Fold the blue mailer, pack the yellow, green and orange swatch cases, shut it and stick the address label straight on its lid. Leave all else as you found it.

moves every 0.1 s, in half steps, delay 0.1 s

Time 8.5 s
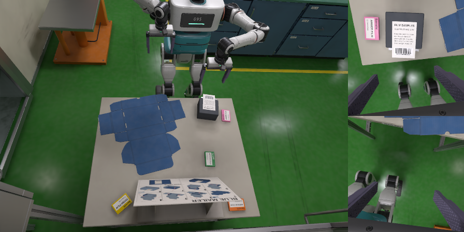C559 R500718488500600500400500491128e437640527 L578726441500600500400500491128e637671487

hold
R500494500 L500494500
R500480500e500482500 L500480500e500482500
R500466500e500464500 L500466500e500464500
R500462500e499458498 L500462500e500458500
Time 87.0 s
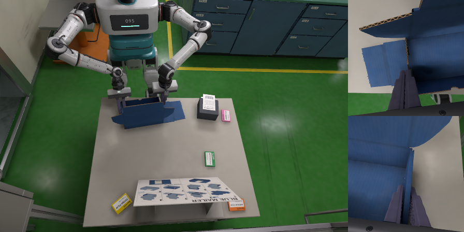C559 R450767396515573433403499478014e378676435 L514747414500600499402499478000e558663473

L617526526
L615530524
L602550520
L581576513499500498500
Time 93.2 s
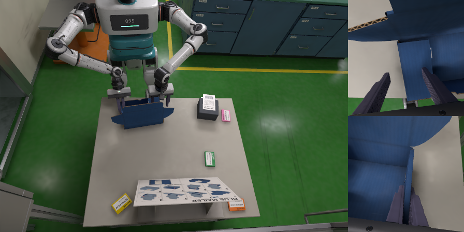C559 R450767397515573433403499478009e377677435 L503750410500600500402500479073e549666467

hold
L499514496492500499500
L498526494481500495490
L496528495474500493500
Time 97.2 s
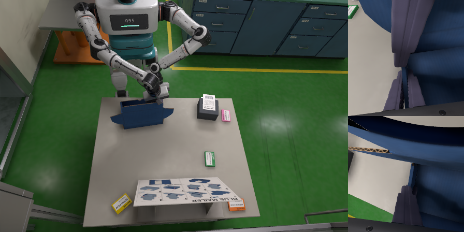C559 R506751406524597505405525480000e427679441 L505764408514574434402500479009e554670469

R493544495500500500500 L500524500
R492550496 L500524500
R492560496 L501530502
R491566495 L501532502
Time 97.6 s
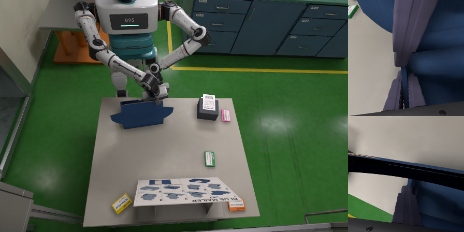C559 R506752406526596505406527480000e425680440 L505766408514574434402500479010e554671468

L500528500
R491560495
R492550496 L502512499
R493540495 L502504499
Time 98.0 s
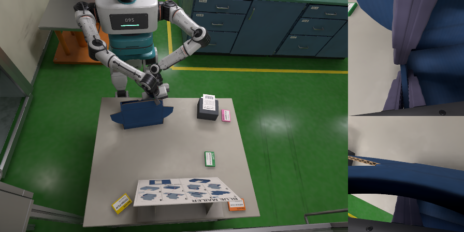C559 R506752406527596505406527480000e425680440 L505767408514574434402500479009e554673468

R493538495 L502502499
hold
hold
R471494495497500510510e481478495 L500502497503500500520
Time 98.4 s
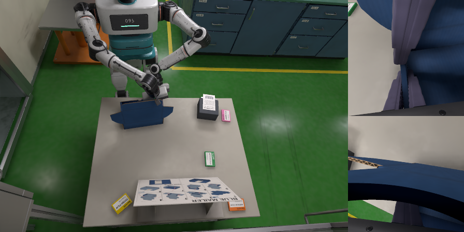C559 R506752406526596505406527480000e425680440 L505767408514574434402500479009e554672468

R440454498498502514515e458448485
R407446504495502517500e427436478
R379464511493500521524e408442480 L501496504503500500500
R369480508492500519500e402452485 L499460511518500504500
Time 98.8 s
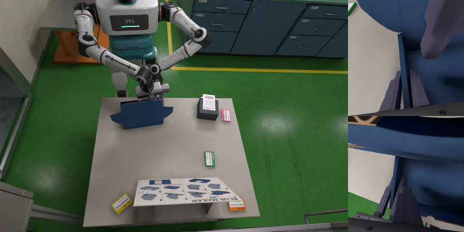C559 R488743407514599502403514480012e410668436 L505767408514575435402500479029e554672469

R366482501492500516520e394458494 L495420519533500507500
R364478492490500510500e386460503 L494400525539498508500
R366476485487502505508e380466512 L504404528539492510510
R368476481485502504500e380472522 L535426528531476514500
